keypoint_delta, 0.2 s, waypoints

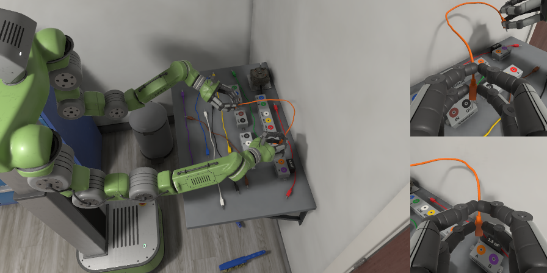R 218 1064 700, 71 35 62, 68 -10 -73, 0, tips 18 -7 143, 18 4 142, -18 11 145, -18 -11 146. L 55 1073 880, 82 40 -41, -48 9 -87, 0, tips 18 5 146, 18 -8 146, -18 -21 147, -18 4 147. Base. Camera 1246, -5 82 56, 100 6 0

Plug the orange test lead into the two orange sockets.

R512538508519480488516483484t500505498i500492496m500482491r500519491 L515502496512479503513480512t500498499i500502499m500507498r500493497 B500500500
